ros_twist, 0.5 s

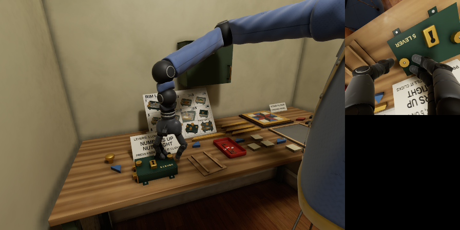R 634 -36 62, 0 -1 -100, 88 48 0, 41, tips 0 -32 178, 15 33 179, -15 30 178. Base. Camera 160 427 484, 66 -68 -34, -73 -68 -5

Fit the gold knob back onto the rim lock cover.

twist: {linear: {x: 0.001, y: 0.003, z: 0.046}, angular: {x: 0.00, y: 0.00, z: 0.00}}
gripper: {position: 0.060}
thumb: {thumb_x: 0.000, thumb_y: -0.024, thumb_z: 0.001}
index: {index_x: 0.000, index_y: 0.000, index_z: -0.002}
middle: {middle_x: 0.000, middle_y: 0.022, middle_z: 0.001}
cmd_vel: {linear: {x: 0.000, y: 0.000}, angular: {z: 0.000}}
